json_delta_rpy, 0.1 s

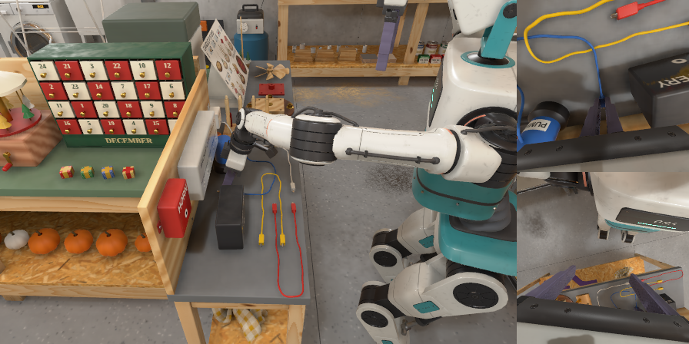R 282 -116 368, 0 0 -100, 0 100 0, 128. L 642 184 19, 32 10 -94, -29 96 0, 12. Base. Camera 224 845 696, 33 -71 -62, -92 -40 -2

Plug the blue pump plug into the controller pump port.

{"left": {"position": {"x": -3.9, "y": -1.6, "z": 4.5}, "grip": 0.00}}
